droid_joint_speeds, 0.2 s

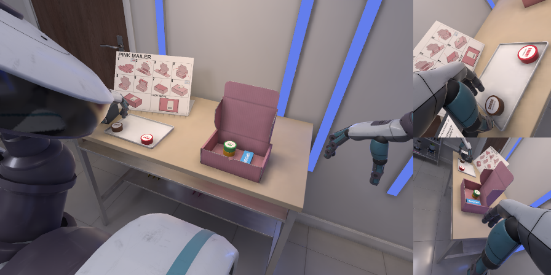R joints 81 71 -28 99 103 -83 -35, 676 -442 1008, -1 1 -100, 53 85 0, 110, tips 21 -8 153, 30 123 154, 6 123 155. L joints 92 76 -61 102 73 -53 -5, 754 491 876, 10 19 -98, -88 47 0, 66, tips 22 -14 154, 30 -101 155, 5 -101 154. Torso joints 353. Base. Camera 43 -249 1445, 76 30 -58, 39 -92 4

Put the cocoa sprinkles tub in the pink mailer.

[-0.01, 0.02, 0.01, 0.02, 0.02, 0.01, 0.00, 0.08, 0.000, 0.000, 0.000, 0.000, 0.000, 0.000, 0.000, 0.000, 0.000, -0.06, 0.00, -0.14, -0.02, -0.08, 0.20, 0.04, 0.44, 0.000, 0.000, 0.000, 0.000, 0.000, 0.000, 0.000, 0.000, 0.000, -0.002, 0.000, 0.000, 0.00]
